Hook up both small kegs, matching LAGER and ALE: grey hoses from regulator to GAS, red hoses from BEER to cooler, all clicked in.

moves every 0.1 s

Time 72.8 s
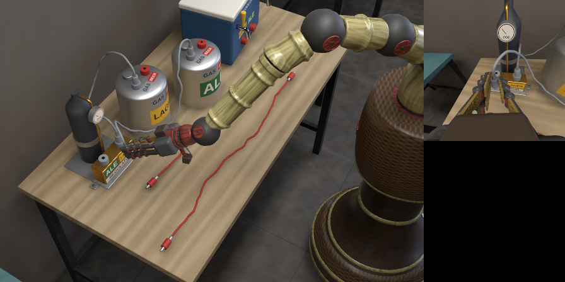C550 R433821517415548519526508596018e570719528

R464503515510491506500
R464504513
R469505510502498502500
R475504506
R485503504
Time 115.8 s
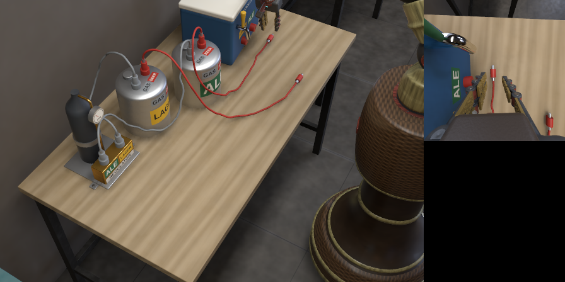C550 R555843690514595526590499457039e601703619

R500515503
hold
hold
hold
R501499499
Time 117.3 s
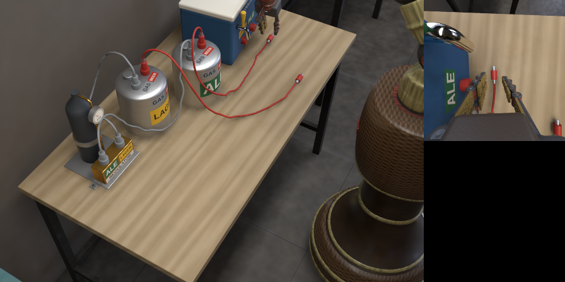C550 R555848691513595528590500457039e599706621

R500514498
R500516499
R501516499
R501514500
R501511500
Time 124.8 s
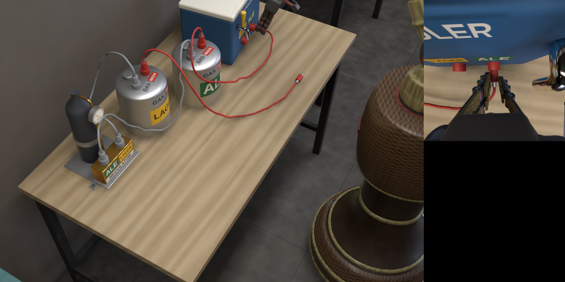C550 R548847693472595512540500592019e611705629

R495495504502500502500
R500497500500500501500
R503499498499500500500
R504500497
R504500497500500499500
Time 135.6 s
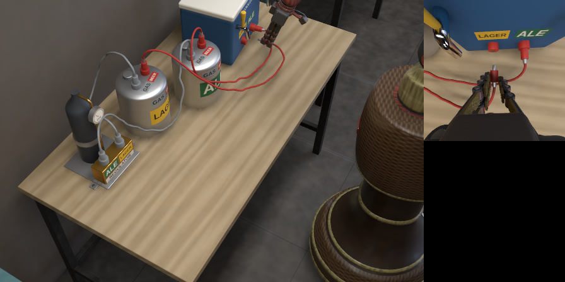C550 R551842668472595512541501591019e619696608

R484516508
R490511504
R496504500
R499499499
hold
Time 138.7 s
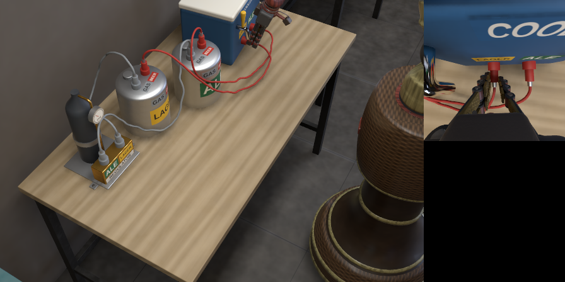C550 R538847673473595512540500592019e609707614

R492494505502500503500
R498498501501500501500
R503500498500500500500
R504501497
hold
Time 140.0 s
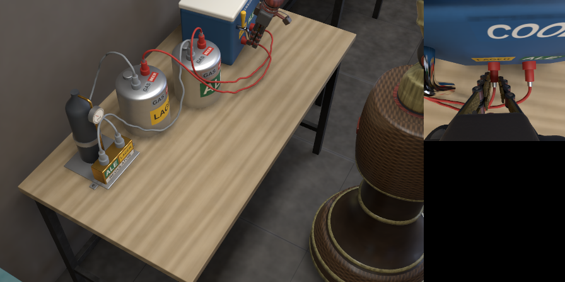C550 R538847673473596511539500592019e610705614

hold
hold
hold
R501498499500500500526
hold
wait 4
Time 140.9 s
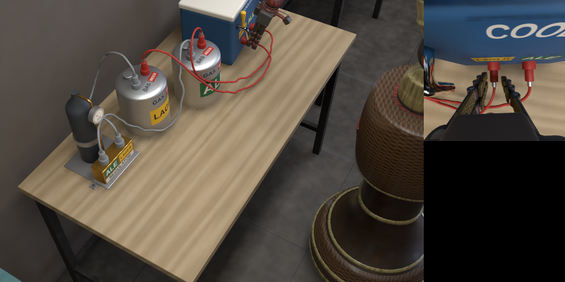C550 R538847673473596511539500592039e610705614

hold
hold
hold
R503495498
R506489496
R510478494
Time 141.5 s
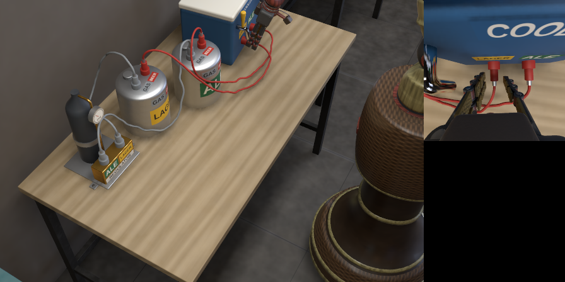C550 R539846673473596511539500592045e611704613

R513467493
R517460491
R521458488
R526459485499500499500
R531462482
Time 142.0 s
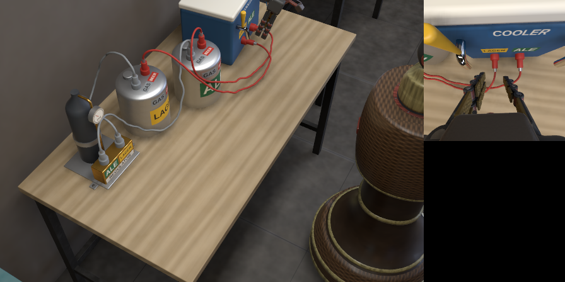C550 R549827668473596511539501592045e622689604

R535465479
R539468476
R539472476
R536476478
R528482482
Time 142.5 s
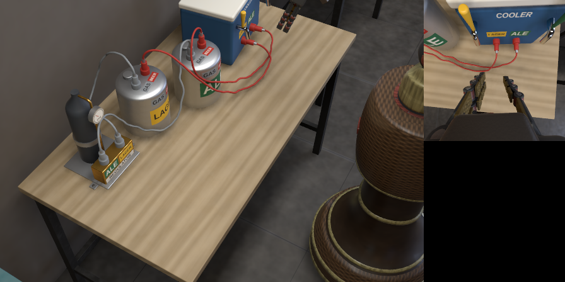C550 R567812657473596511539501592045e638676590

R520487488
R512493493
R506496496
hold
hold
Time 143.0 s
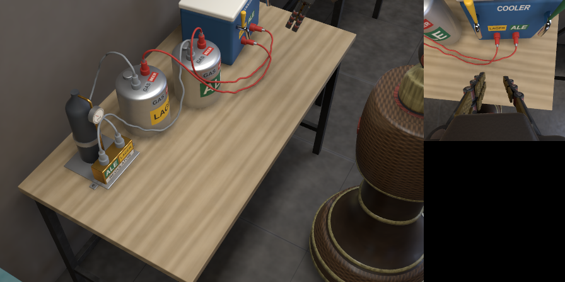C550 R573809653473596511539501592045e643673586

hold
hold
hold
R502498499
hold
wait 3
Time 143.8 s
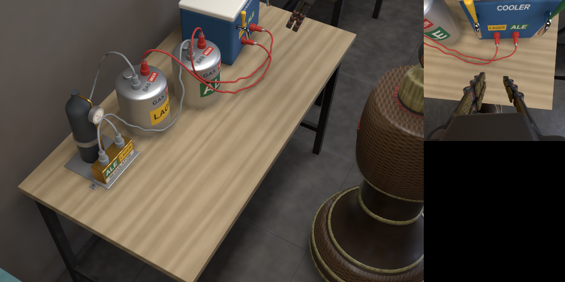C550 R573808653474596510539501592045e643673586

hold
hold
hold
hold
hold
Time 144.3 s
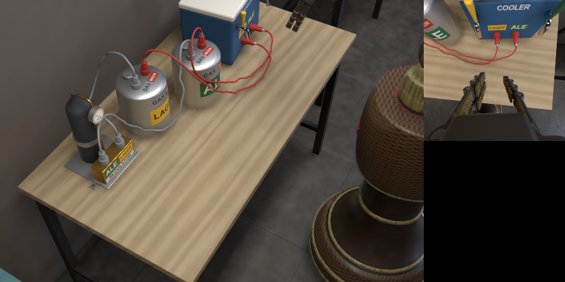C550 R573808653474596510539501592045e643673586

done
